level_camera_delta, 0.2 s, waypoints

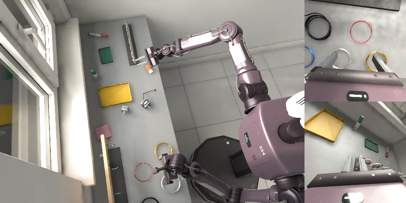R -80 1269 802, -84 55 -3, -37 -52 77, 18. L 57 1266 160, -27 96 -2, -19 -3 98, 110. Camera 1356, 0 92 39, 100 0 0

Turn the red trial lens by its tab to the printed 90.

R498501511514496507500 L500500500
